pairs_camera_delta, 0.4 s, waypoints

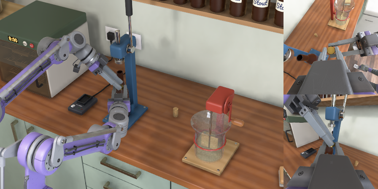R -84 -24 1786, -1 -54 84, 100 -4 -1, 29. L -89 -40 1781, 67 63 38, -8 58 -81, 28. Camera 1264, -4 -81 -58

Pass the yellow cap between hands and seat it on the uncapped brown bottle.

R: position x=-1 y=+0 z=+0 rotation rx=-0.1 ry=-0.2 rz=-0.2 grip=-29 | L: position x=+1 y=-1 z=-1 rotation rx=+0.0 ry=-0.4 rz=-0.3 grip=+13
